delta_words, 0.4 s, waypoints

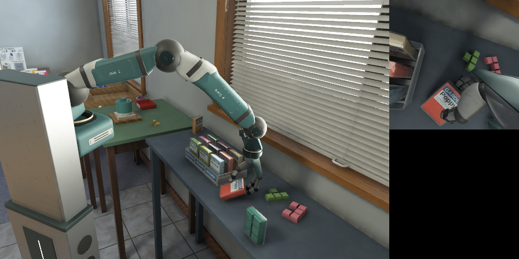R 169 585 859, -60 80 4, 79 61 -5, 48, tips 15 16 125, 21 79 126, 4 79 125. Base. Camera 643, 1 39 92, 100 -2 0

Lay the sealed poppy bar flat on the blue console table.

R left 2 down 13 tipright 5 open 22t500485500i500516500m500512500
